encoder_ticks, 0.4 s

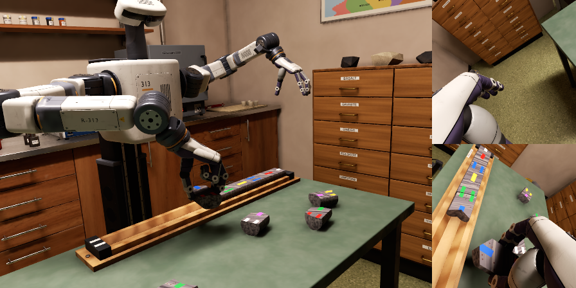R joints 84 64 -88 105 105 -55 -32, 518 -230 98, 0 0 -100, 40 92 -1, 41, tips 15 18 124, 24 75 125, 7 75 125, -10 42 56, -22 42 51. L joints 61 107 -41 123 95 -69 23, 400 440 267, 0 0 -100, -100 0 0, 96, tips 15 12 123, 21 -106 124, 4 -106 125, -13 -107 122, -28 -104 102. Torso joints 687. Base. Camera 1024 -783 366, -62 75 -21, 78 63 -6
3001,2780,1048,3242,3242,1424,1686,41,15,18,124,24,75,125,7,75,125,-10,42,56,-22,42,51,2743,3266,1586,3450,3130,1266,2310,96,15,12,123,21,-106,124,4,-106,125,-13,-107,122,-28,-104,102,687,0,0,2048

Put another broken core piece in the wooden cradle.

2989,2814,1046,3480,2793,1414,2433,26,18,52,114,22,56,121,6,57,120,-11,42,56,-21,41,51,2743,3265,1590,3449,3132,1262,2310,96,15,12,123,21,-106,124,4,-106,125,-13,-107,122,-28,-104,102,685,0,0,2048
